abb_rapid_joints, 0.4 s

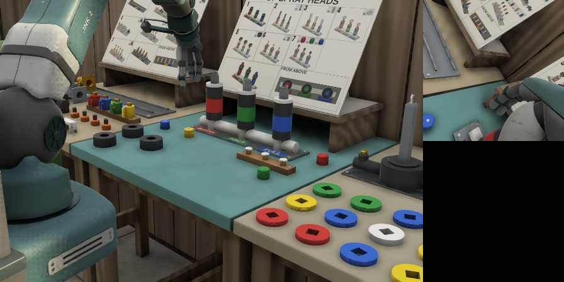R joints -17 37 76 29 0, 717 211 142, 0 0 -100, 96 29 0, 77, tips 15 1 125, 23 93 126, 7 92 125. Torso joints 526. Base. Camera -337 -580 413, 78 53 -32, 57 -82 1
MoveAbsJ [-16.6,37.4,76.1,29.4,-0.3], vmax, fine, tool0;
g_MoveTo 76.6;
Set_thumb [14.8,0.8,124.5];
Set_index [23.5,92.6,125.6];
Set_middle [6.6,92.3,125.3];
Set_torso [526.0];
Set_base [0.0,0.0,0.0];

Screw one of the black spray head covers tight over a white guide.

MoveAbsJ [-22.9,34.7,89.3,19.0,-0.1], vmax, fine, tool0;
g_MoveTo 77.0;
Set_thumb [15.0,0.4,124.3];
Set_index [23.5,92.8,125.6];
Set_middle [6.5,92.5,125.3];
